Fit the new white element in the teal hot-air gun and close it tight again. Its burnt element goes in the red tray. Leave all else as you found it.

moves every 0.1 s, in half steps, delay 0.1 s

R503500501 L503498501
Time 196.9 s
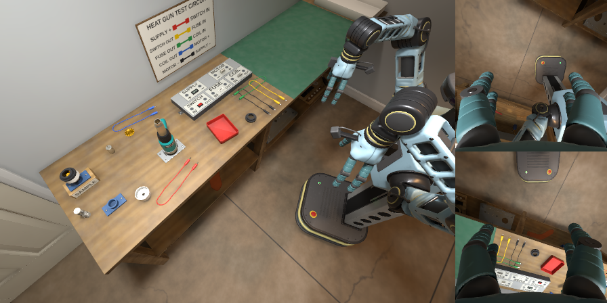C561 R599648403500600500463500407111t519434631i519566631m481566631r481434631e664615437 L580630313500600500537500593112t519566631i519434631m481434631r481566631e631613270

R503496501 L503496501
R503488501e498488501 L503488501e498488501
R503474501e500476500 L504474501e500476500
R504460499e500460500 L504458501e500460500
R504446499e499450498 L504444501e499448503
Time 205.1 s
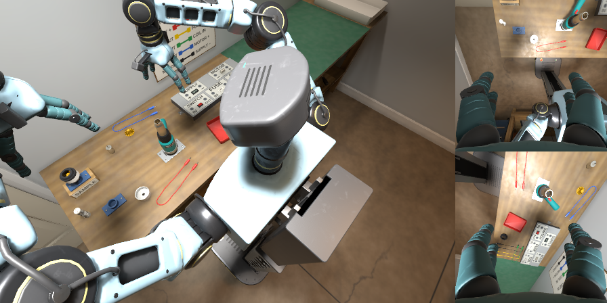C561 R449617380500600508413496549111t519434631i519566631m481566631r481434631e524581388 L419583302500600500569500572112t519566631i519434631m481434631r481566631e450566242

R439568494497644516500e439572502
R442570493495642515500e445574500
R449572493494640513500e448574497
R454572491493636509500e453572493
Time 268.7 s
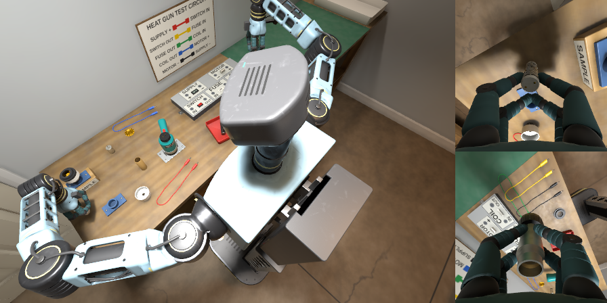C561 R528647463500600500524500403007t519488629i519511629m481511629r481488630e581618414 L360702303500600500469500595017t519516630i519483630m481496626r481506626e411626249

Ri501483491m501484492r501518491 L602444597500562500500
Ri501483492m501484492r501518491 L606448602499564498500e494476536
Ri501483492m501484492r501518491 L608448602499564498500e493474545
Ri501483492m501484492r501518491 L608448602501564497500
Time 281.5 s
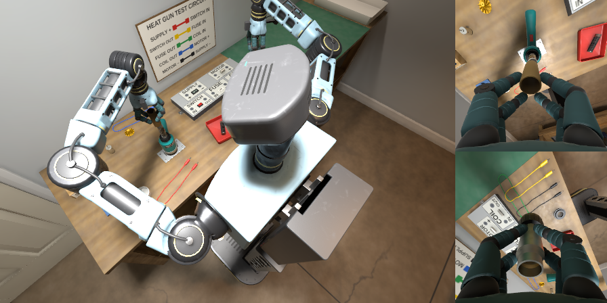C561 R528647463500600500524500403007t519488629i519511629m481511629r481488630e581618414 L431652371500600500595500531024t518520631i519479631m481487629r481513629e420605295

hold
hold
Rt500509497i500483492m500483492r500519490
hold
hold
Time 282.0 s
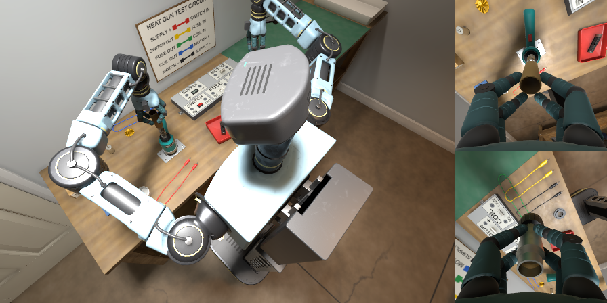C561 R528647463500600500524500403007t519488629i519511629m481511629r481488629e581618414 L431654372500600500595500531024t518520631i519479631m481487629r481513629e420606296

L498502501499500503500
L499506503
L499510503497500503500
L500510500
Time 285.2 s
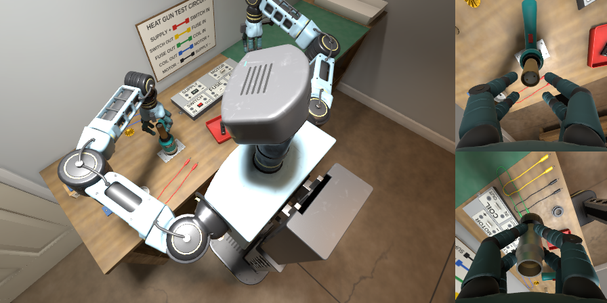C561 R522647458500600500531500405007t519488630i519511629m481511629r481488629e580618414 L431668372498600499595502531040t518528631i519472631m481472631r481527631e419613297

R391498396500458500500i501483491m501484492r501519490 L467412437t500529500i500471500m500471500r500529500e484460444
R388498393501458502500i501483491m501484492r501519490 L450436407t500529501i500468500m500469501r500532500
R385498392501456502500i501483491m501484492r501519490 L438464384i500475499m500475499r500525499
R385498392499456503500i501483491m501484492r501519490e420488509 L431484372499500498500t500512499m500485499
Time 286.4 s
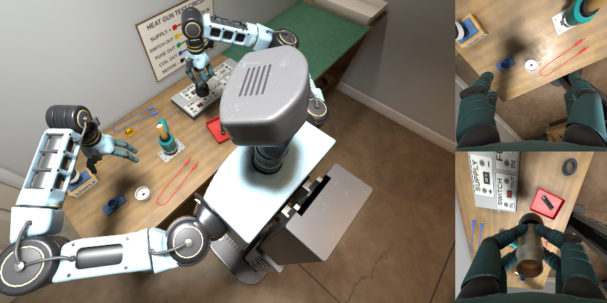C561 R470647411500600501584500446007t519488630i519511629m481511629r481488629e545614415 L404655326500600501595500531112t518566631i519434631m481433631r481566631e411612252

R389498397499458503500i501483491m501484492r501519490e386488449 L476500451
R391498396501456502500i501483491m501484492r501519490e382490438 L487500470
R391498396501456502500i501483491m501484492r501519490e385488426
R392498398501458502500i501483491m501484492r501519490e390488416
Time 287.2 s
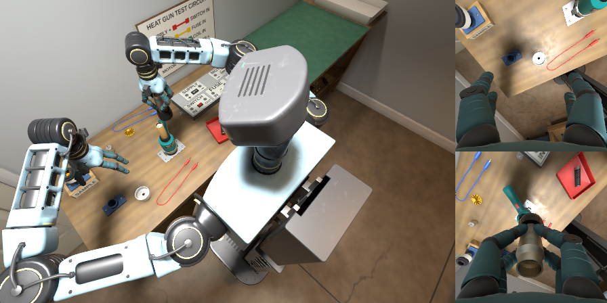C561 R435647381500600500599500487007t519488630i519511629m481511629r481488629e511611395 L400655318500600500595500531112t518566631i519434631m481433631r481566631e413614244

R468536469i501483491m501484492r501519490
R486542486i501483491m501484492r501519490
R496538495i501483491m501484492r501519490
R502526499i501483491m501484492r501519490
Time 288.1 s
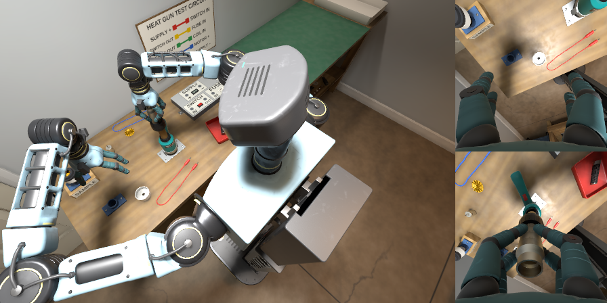C561 R429655376499600501600501495007t519488630i519511629m481511629r481488629e505614389 L400655318500600500595500531112t518566631i519434631m481433631r481566631e413614244

Ri501483491m501484492r501519490
Ri501483491m501484492r501519490
R504498501i501483491m501484492r501519490 L504498501
R507498502i501483491m501484492r501519490 L505498502
Ri501483491m501484492r501519490
R507498502i501483491m501484492r501519490 L505498502
Ri501483491m501484492r501519490
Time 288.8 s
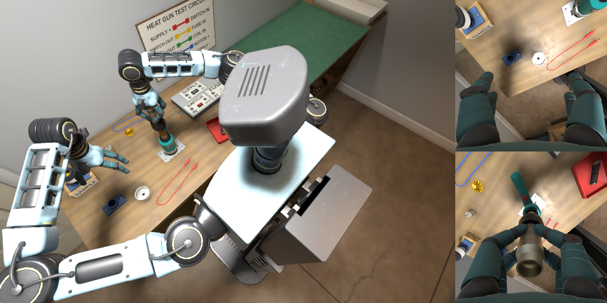C561 R430655376499600501600501495007t519488630i519511629m481511629r481488629e505614389 L400655318500600500595500531112t518566631i519434631m481433631r481566631e413614244

Ri501483491m501484492r501519490 L504498501
Ri501483491m501484492r501519490
Ri501483491m501484492r501519490
Ri501483491m501484492r501519490
R503502501497500499500i501483491m501484492r501519490
R503506501i501483491m501484492r501519490
R503508501i501483491m501484492r501519490
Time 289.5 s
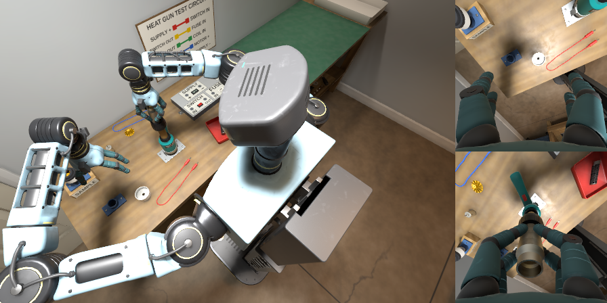C561 R430656376499600500600501495007t519488630i519511629m481511629r481488629e505614389 L400655318500600500595500531112t518566631i519434631m481433631r481566631e413614244

R504510501i501483491m501484492r501519490
R504510501i501483491m501484492r501519490
R504510501i501483491m502484492r501519490
R504512499i501483491m502484492r501519490
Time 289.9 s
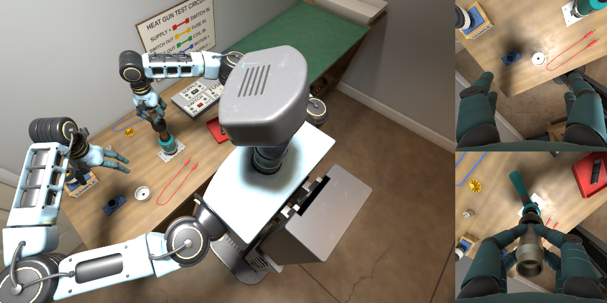C561 R430657376499600500600501495007t519488630i519511629m481511629r481488629e505615389 L400655318500600500595500531112t518566631i519434631m481433631r481566631e413614244

R504510499i502483491m502484492r501519490
R504508499i502483491m502484492r501519490
Ri502483491m502484492r501519490
Ri502483491m502484492r502519490
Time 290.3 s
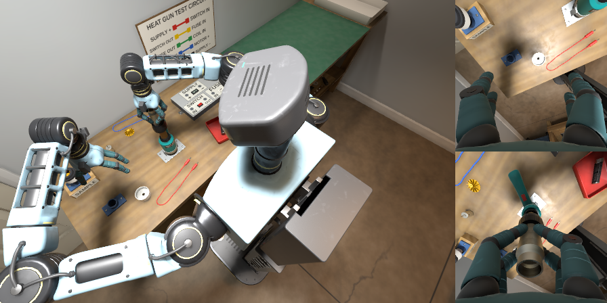C561 R430659376499600500600501495007t519488630i519511629m481511629r481488629e505616390 L400655318500600500595500531112t518566631i519434631m481433631r481566631e413614244

Ri502483491m502484492r502519490
Ri502483491m502484492r502519490
Ri502483491m502484492r502519490
R504504501i502483491m502484492r502519490
R504522501i502483492m502484492r502519490
R504544501i502483492m502484492r502519490e504514505
R504564501i502483491m502484492r502519490e505524507
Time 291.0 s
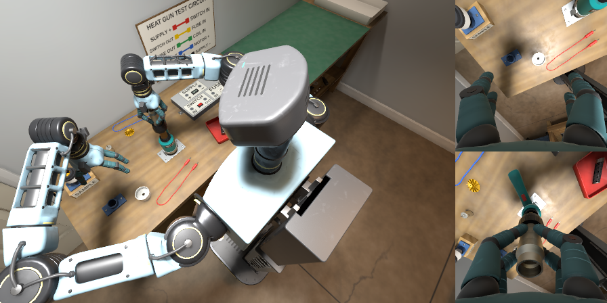C561 R430660376499600500600501495007t519488630i519511629m481511629r481488629e505617390 L400655318500600500595500531112t518566631i519434631m481433631r481566631e413614244

R504574501i502483491m502484492r502519490
R504570499i502483491m502484492r502519490
R504558499t499506497i501489495m501489495r501513494
R504546499t500501500i500497499m500498499r500503499
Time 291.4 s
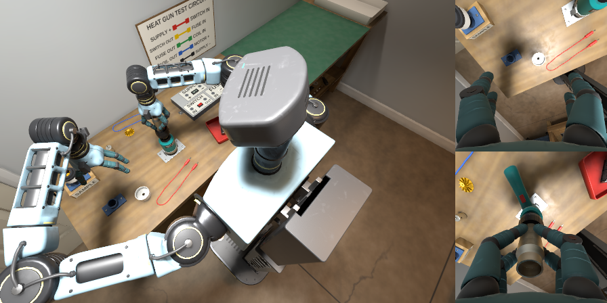C561 R430670376500600500600500495007t519488630i519511629m481511629r481488629e505621391 L400655318500600500595500531112t518566631i519434631m481433631r481566631e413614244

R504532501t500498500i500502500m500502500r500498500
R504520501t500497500i500503500m500503500r500497500
Rt500493500i500507500m500507500r500494500
Rt499480501i500521501m500521501r500480501
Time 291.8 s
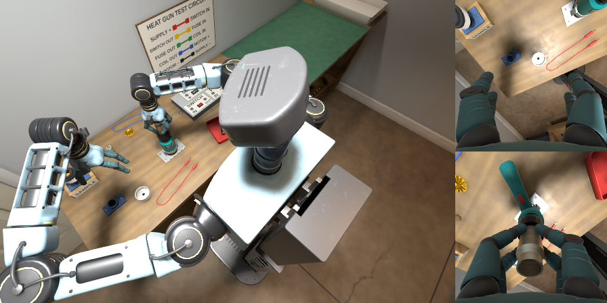C561 R430677376500600500600500495012t519486630i519514630m481513630r481485630e505624392 L400655318500600500595500531112t518566631i519434631m481433631r481566631e413614244

Rt499478500i500524500m500524500r500477500
Rt499486501i500516501m500516501r500484501
Rt500496500i500506500m500506500r500494500
R504502499m500500501
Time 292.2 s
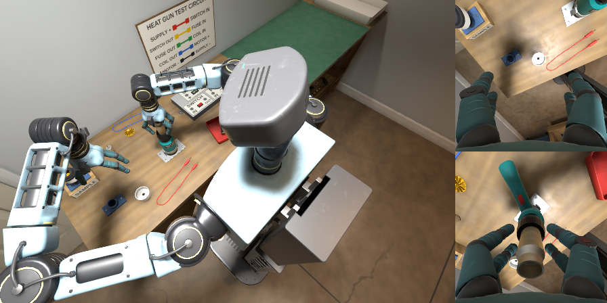C561 R430677376499600500600501495052t518465630i519534631m481534630r481466631e506624392 L400655318500600500595500531112t518566631i519434631m481433631r481566631e413614244

R504516499
R504528499i500499500r500501500
R504534501
R503530501502500499500
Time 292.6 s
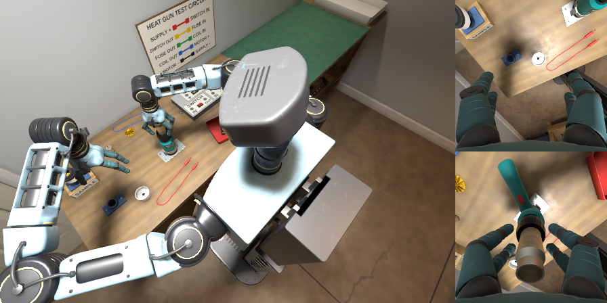C561 R430679376499600500600501495052t519466631i519534631m481534631r481466631e506625392 L400655318500600500595500531112t518566631i519434631m481433631r481566631e413614244

hold
hold
R504502499
Rt500508500i500492500m500492500r500508500
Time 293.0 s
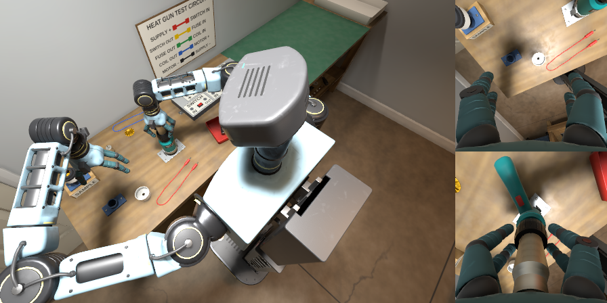C561 R430683376500600500600500495052t519466631i519534631m481534631r481466631e505627391 L400655318500600500595500531112t518566631i519434631m481433631r481566631e413614244

Rt500512500i500488500m500488500r500512500
Rt500512500i500488500m500488500r500512500
Rt500504499i500493499m500492498r500507499
Rt500514495i500478492m500475490r500524491
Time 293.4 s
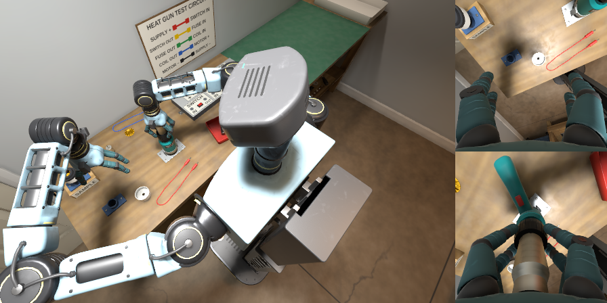C561 R430683376500600500600500495036t519474631i519526631m481528632r481473631e505627391 L400655318500600500595500531112t518566631i519434631m481433631r481566631e413614244

Rt500525489i500463481m500460479r500539480
R504498501500514500500t500528487i500459477m500456475r500543476
R504498501500554500500t500526488i500461478m500458476
R504498501500596500500
R504498501500628500500t499525489e499500496
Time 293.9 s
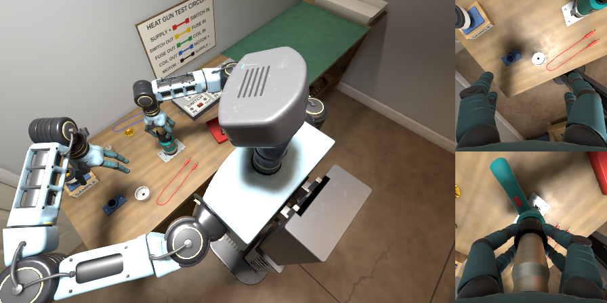C561 R430683376500600500598500482030t520477629i519524630m481525631r481475630e505627391 L400655318500600500595500531112t518566631i519434631m481433631r481566631e413614244

R504498501500642500500i500461478
R503498501500648500500
R503498501500650500500e499498496
R503498501500650500500
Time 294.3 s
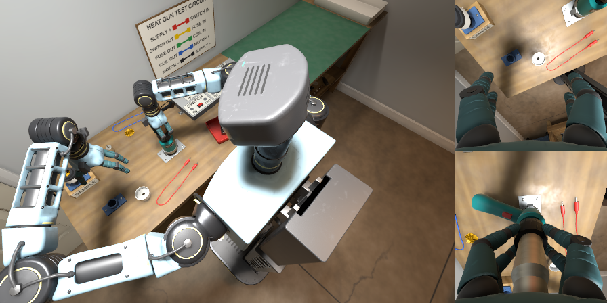C561 R430683376500600500561500421030t520477629i519524630m481525631r481475630e505628391 L400655318500600500595500531112t518566631i519434631m481433631r481566631e413613244

R503498501500650500500
R503498501500650500500
R503498501502650499500e496498495
R503498501500650500500 Le501496502
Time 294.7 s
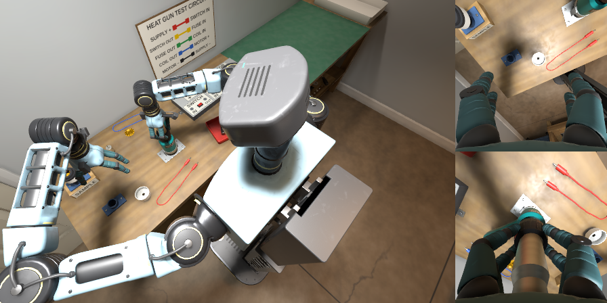C561 R430683376500600500486500401030t520477629i519524630m481525631r481475630e505628391 L400655318500600500595500531112t518566631i519434631m481433631r481566631e413614244

R503498503500650500500
R503498503500650500500
R503498503500650500500
R503498503500650500500
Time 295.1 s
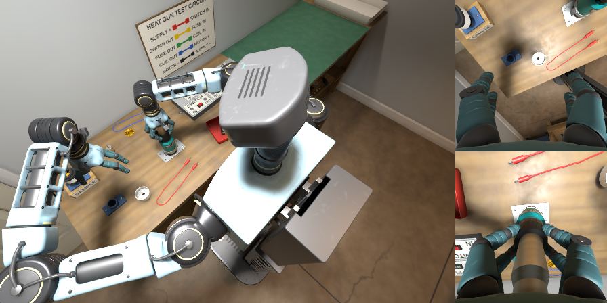C561 R430684376500600500419500441030t520477629i519524630m481525631r481475630e505628391 L400655318500600500595500531112t518566631i519434631m481433631r481566631e413613244

R505498502500650500500
R505498502500652500500e497504497
R505498502500652500500
R505498502500650500500
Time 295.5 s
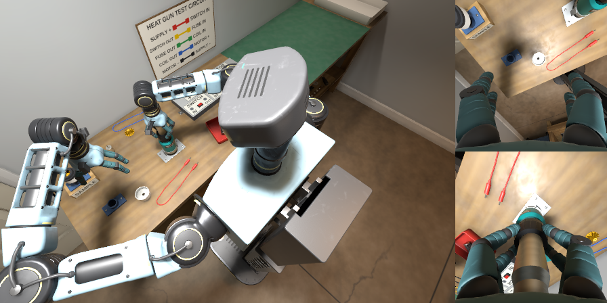C561 R429684376500600500401500517030t520477629i519524630m481525631r481475630e505629391 L400655318500600500595500531112t518566631i519434631m481433631r481566631e413613244

R505498502500650500500e497498497
R505498502500650500500
R505498502500650500500
R505498502500650500500
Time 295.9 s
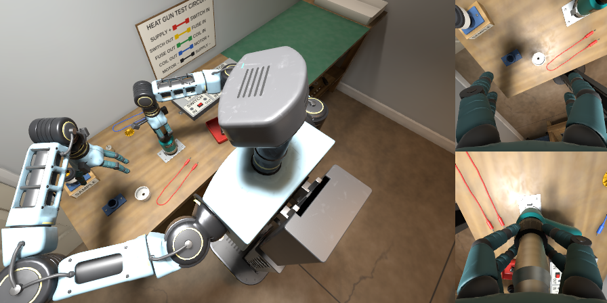C561 R429684376500600500443500582030t520477629i519524630m481525631r481475630e505629391 L400655318500600500595500531112t518566631i519434631m481433631r481566631e413613244

R505498502500650500500
R507498502500650500500e497502497
R507498502500652500500t499524490i501461478m501458476r501541476
R506498500500652500500
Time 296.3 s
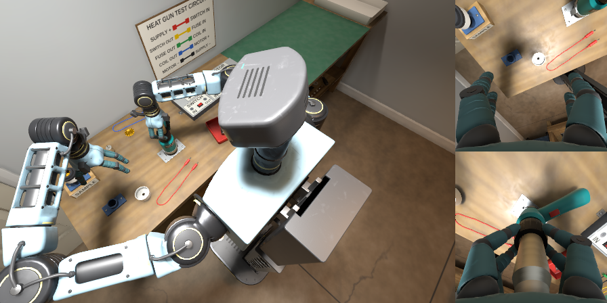C561 R429684376500600500519500598030t520477629i519523630m481525630r481475630e505630391 L400655318500600500595500531112t518566631i519434631m481433631r481566631e413613244

R506498500500638500500t499516495i501472489m501470488r501529488
R504498501500602500500t500504499i500493498m500493498r500507498e499498496
R504498501500562500500t500499500i500502500m500502500r500498500
Rt500497500i500504500m500504500r500497500
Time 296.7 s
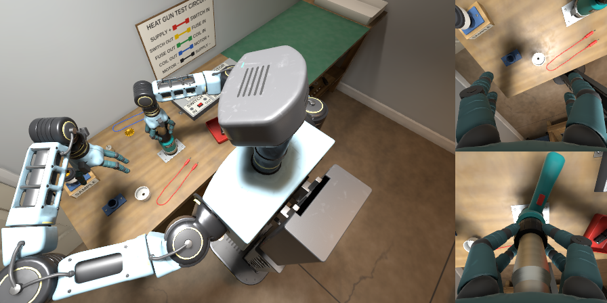C561 R430684376500600500577500564032t520475630i519524630m481526631r481474631e505630391 L400655318500600500595500531112t518566631i519434631m481433631r481566631e413613244

Rt500496500i500505500m500504500r500496500
Rm500503500
hold
Ri500502500m500502500
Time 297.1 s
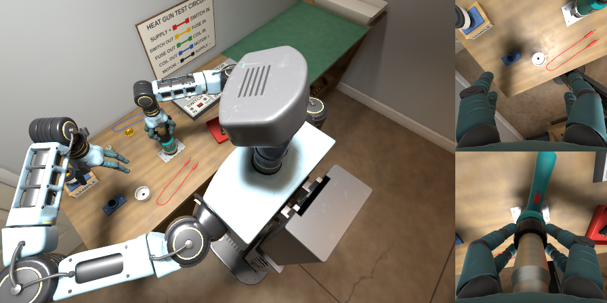C561 R430684376500600500582500557041t520471630i519529630m481530631r481470631e505629391 L400655318500600500595500531112t518566631i519434631m481433631r481566631e413613244

Rt499498500i500502500r500499500
R504498499500486500500t499497501m500502500
R504498499500446500500i500502500r500499500
R504500501500404500500i500502500
R504500501500370500500i500502501
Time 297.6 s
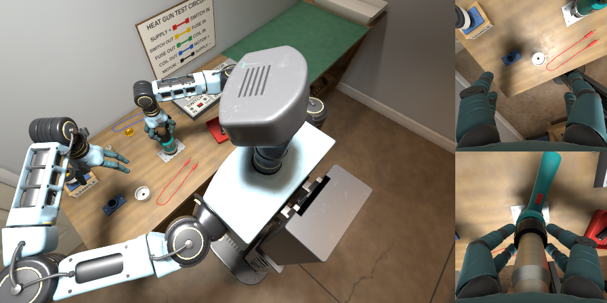C561 R430684376501600500574500568046t519468630i519531630m481531631r481469630e505629391 L400655318500600500595500531112t518566631i519434631m481433631r481566631e413613244

R504498501501356502500i500501501
R504498501501350502500e501494502
R503498501498348501500
R502498499500348500500
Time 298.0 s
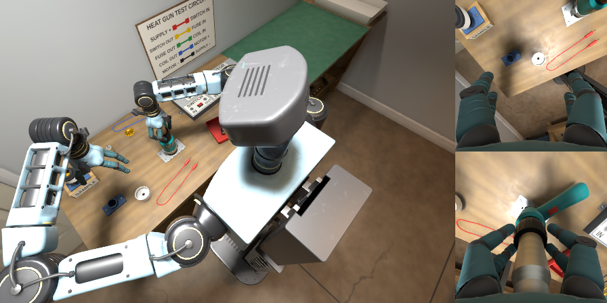C561 R430684376500600500508500600048t519468631i519532631m481532631r481469630e505630391 L400655318500600500595500531112t518566631i519434631m481433631r481566631e413613244

R504498499500348500500r500499501
R504498499500348500500e497496497
R504498501500348500500
R504498501500348500500
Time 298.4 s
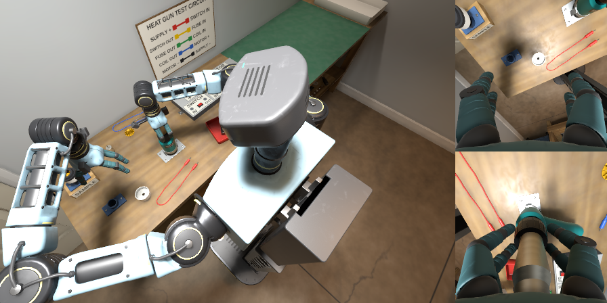C561 R430684376500600500433500574048t519468631i519532631m481532631r481468631e505629391 L400655318500600500595500531112t518566631i519434631m481433631r481566631e413613244

R503498501500348500500
R502500499500348500500e496498495
R502500499500348500500
R504500499500348500500
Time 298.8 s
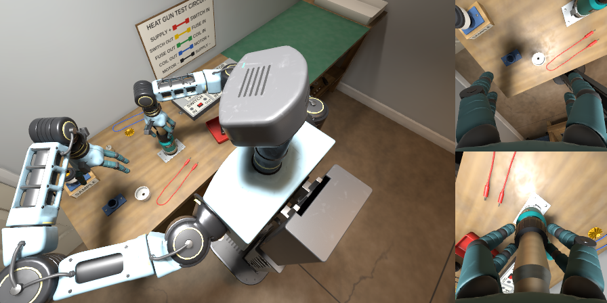C561 R430684376500600500400500503048t519468631i519532631m481532631r481468631e505629391 L400655318500600500595500531112t518566631i519434631m481433631r481566631e413613244

R504498501500348500500
R504498501500348500500e497496497
R504498501500348500500
R504498499500348500500
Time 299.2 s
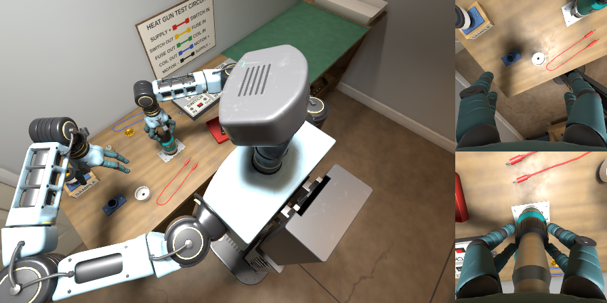C561 R430684376500600500429500430048t519468631i519532631m481532631r481468631e505629391 L400655318500600500595500531112t518566631i519434631m481433631r481566631e413613244

R504498499500348500500
R502498499500348500500e499496496
R503498501500360500500
R503498501500400500500
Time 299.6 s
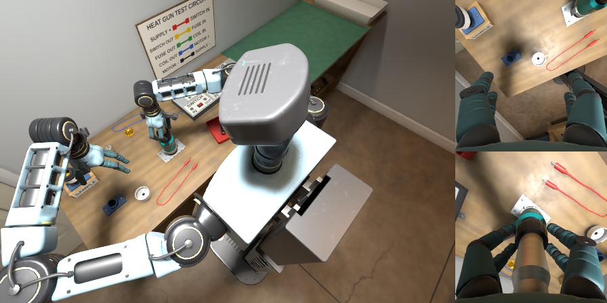C561 R430684376500600500502500400048t519468631i519532631m481532631r481468631e505628391 L400655318500600500595500531112t518566631i519434631m481433631r481566631e413612244

hold
hold
Rt500508501i500492500m500492501r500509500
Rt500504500i500493499m500493500r500507499
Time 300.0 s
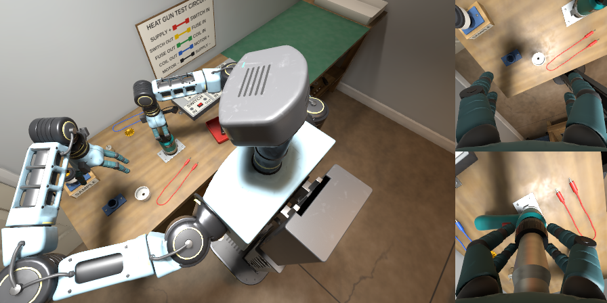C561 R430684376500600500534500406047t519468631i519532631m481532631r481468631e505628391 L400655318500600500595500531112t518566631i519434631m481433631r481566631e413613244

Rt500501501i500499500m500499501r500502500
Rt500505500i500495500m500501500r500506500
Rt500505500i500500501r500501500
Rt500506500i500499500
Rt500507498i500488497m500487497r500512497
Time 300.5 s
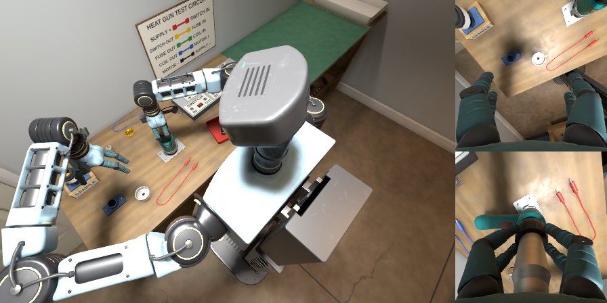C561 R430684376500600500535500406036t519475631i519528632m481530631r481473632e505628391 L400655318500600500595500531112t518566631i519434631m481433631r481566631e413613244

Rt500517494i500471489m500470490r500528489
R504500499500512500500t500521491i500465484m500464485r500534485
R504498499500552500500i500466485m500466486
R504498499500596500500t499520492r500533485
R504498499500630500500t499520492i500466484m500466485r500534484e499498498
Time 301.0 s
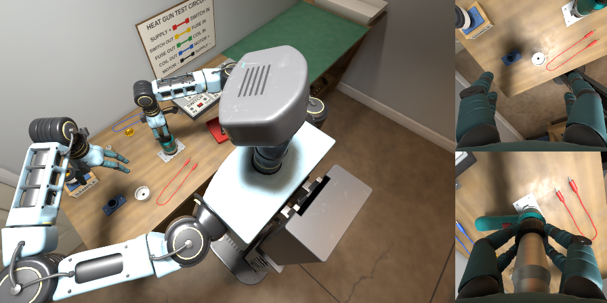C561 R430684376500600500528500404031t519478630i519525631m481526631r481476631e505628391 L400655318500600500595500531112t518566631i519434631m481433631r481566631e413613244

R504498501500644500500t499523490i500463481m500463482r500537481
R504498501500648500500t499526489i500459478m500459479r500541478
R503498501502650499500t499527487i500457475m500457476r500543475
R503498501502652499500
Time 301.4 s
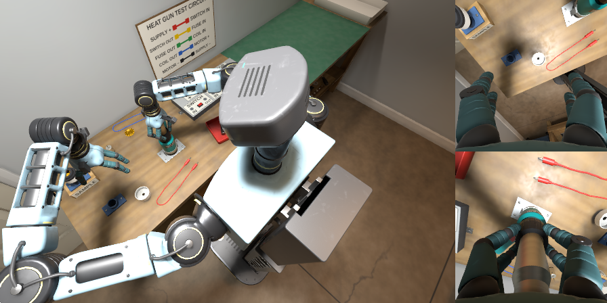C561 R430684376500600499459500409030t519478630i519525631m481526631r481476631e505628391 L400655318500600500595500531112t518566631i519434631m481433631r481566631e413613244

R503498501500652500500e494498496
R503498501500652500500
R503498501500652500500
R503498501500652500500
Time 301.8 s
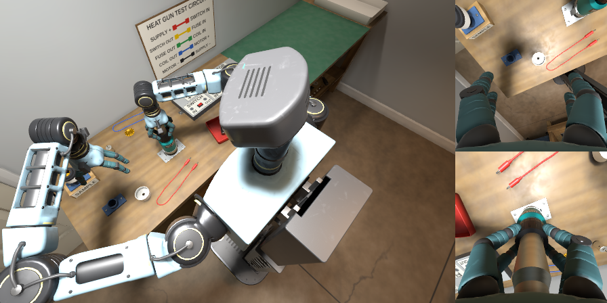C561 R430684376500600500406500466030t519478630i519524631m481526631r481476631e505628391 L400655318500600500595500531112t518566631i519434631m481433631r481566631e413613244

R503498503500652500500
R503498503500650500500e499502496
R503498503500650500500
R503498503500652500500
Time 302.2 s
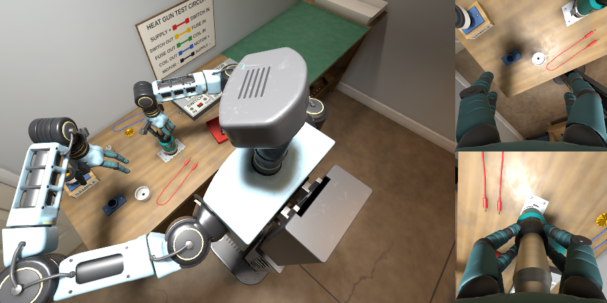C561 R430684376500600500410500544030t519478630i519524631m481525631r481476631e505629391 L400655318500600500595500531112t518566631i519434631m481433631r481566631e413613244

R503498503500652500500e499502496
R503498503500652500500
R505498502500652500500
R505498502500652500500e499500498
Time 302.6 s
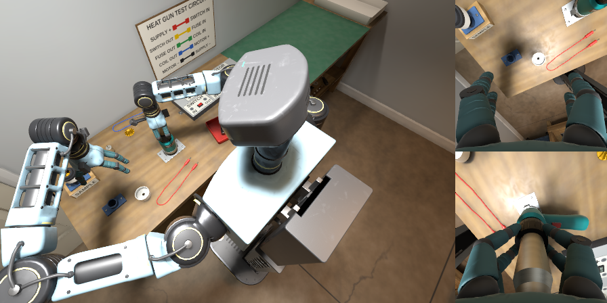C561 R429684376500600500469500595030t519478630i519524630m481525631r481476631e505629391 L400655318500600500595500531112t518566631i519434631m481433631r481566631e413613244

R505498502500652500500
R505498502500652500500
R505498502500638500500t499518493i500470487m500470488r500530487
R507498502501602502500t500504499i500492498m500493498r500508498
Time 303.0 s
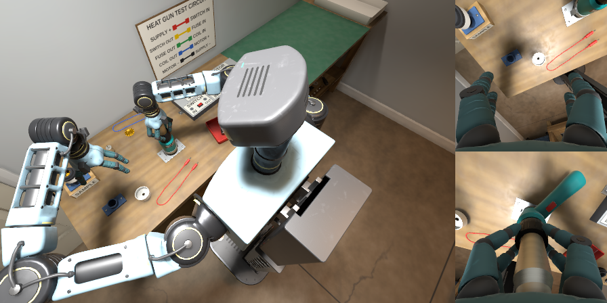C561 R429684376500600500547500588030t519478630i519524630m481525631r481476631e505630391 L400655318500600500595500531112t518566631i519434631m481433631r481566631e413613244

R507498502501562502500t500499500i500502500m500502500r500498500
Rt500497500i500504500m500504500r500497500
Rt500494500i500507500m500507500r500494500
Rt499493500i500508500m500507500r500494500
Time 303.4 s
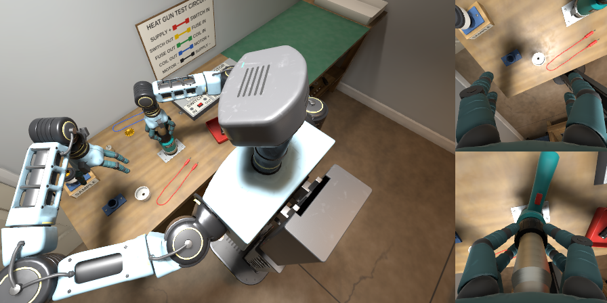C561 R430684376500600500581500559035t520475631i519526631m481527631r481473631e505631391 L400655318500600500595500531112t518566631i519434631m481433631r481566631e413613244

Rt499493500i500505500m500504500r500494500
Rt499496500i500502500m500501500r500497500
Rt500499500r500499500
hold
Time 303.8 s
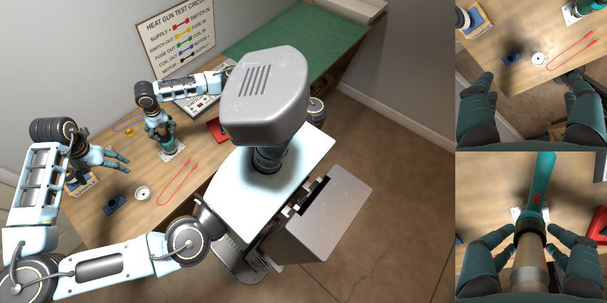C561 R430684376500600500582500557049t519467630i519532631m481533631r481467631e505631391 L400655318500600500595500531112t518566631i519434631m481433631r481566631e413613244

Rr500501500
R504498501500468500500e495490498
R503498501500424500500
R503498501500384500500
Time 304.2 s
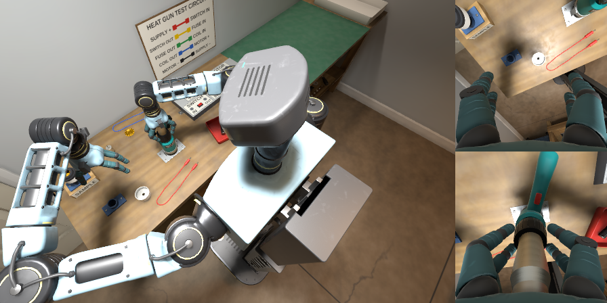C561 R430684376500600500578500563049t519467630i519532631m481533631r481468631e505631391 L400655318500600500595500531112t518566631i519434631m481433631r481566631e413613244

R502498499500362500500
R504498499500352500500
R504498499500348500500e497492497
R504498501500348500500
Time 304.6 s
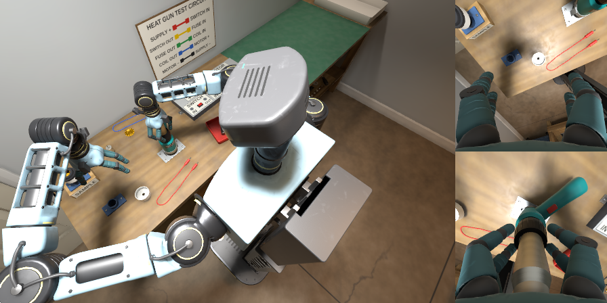C561 R430684376500600500518500598049t519467630i519532631m481533631r481468631e505630391 L400655318500600500595500531112t518566631i519434631m481433631r481566631e413613244

R504498501500348500500
R504498501500348500500
R503498501500348500500
R503498501500348500500
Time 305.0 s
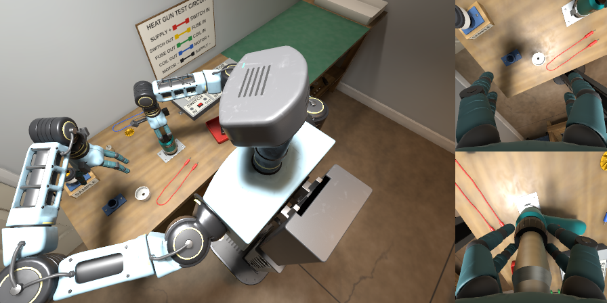C561 R430684376500600500441500581048t519467630i519532631m481533631r481468631e505629391 L400655318500600500595500531112t518566631i519434631m481433631r481566631e413613244

R503498501500348500500e494494496
R504498499500348500500
R504498499500348500500
R504498499500348500500
